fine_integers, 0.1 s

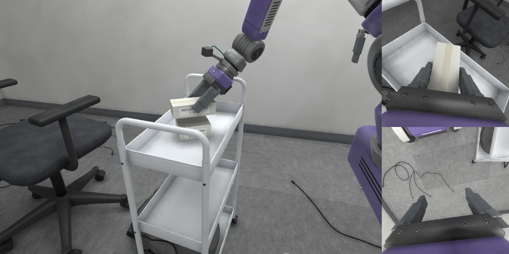R 477 67 820, 0 0 -100, 0 100 0, 94. L 264 580 711, -33 63 -71, 89 46 0, 63. Camera -383 400 977, 85 25 -46, 28 -96 -2
47655,6743,82014,0,31412,3,9400,26379,57980,71117,-12544,-20663,-5200,6310

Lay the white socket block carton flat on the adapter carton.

47649,6743,82009,0,31413,1,9400,26379,57981,70416,-12538,-20663,-5214,6062
